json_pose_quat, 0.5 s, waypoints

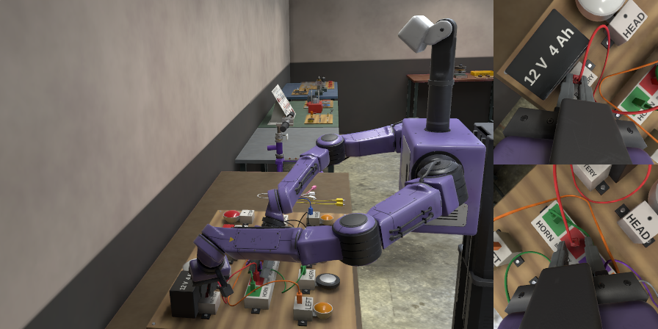R 531 209 70, 24 47 -85, 89 -47 -1, 32. L 650 329 71, 27 -39 -88, -84 -54 -2, 12. Base. Camera 277 1365 749, 22 -93 -29, -98 -22 -4
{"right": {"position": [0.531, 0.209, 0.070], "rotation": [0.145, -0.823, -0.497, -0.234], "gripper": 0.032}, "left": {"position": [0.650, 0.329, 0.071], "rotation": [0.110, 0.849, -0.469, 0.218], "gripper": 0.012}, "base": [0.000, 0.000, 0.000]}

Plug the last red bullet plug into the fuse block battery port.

{"right": {"position": [0.532, 0.208, 0.068], "rotation": [0.144, -0.824, -0.496, -0.233]}, "left": {"position": [0.651, 0.329, 0.070], "rotation": [0.113, 0.850, -0.470, 0.207], "gripper": 0.032}}
